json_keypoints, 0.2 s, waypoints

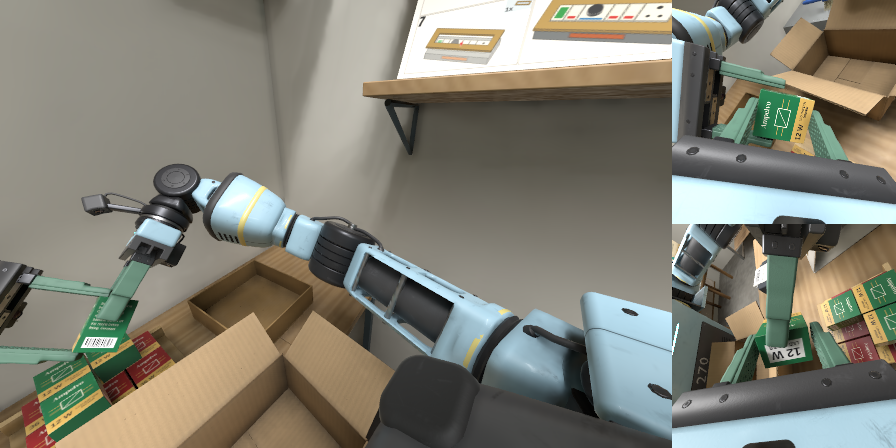R 562 -34 229, -42 71 -56, 86 13 -49, 63. L 557 -10 230, -50 -75 -44, -45 66 -61, 62. Base. Camera 183 -69 469, 59 -68 -44, -75 -66 0
{"right": {"points": [612.8, -119.4, 296.0, 526.5, -39.0, 249.1, 598.2, -28.3, 208.7]}, "left": {"points": [616.9, 79.7, 282.9, 538.7, 16.9, 205.3, 575.4, -36.9, 255.3]}, "base": [0.0, 0.0, 0.000]}

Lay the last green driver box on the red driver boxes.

{"right": {"points": [612.6, -119.3, 295.7, 522.7, -39.3, 250.9, 601.5, -27.6, 206.5]}, "left": {"points": [616.2, 79.1, 282.9, 540.2, 12.9, 208.4, 572.4, -34.3, 252.3]}, "base": [-0.2, 0.2, 0.000]}
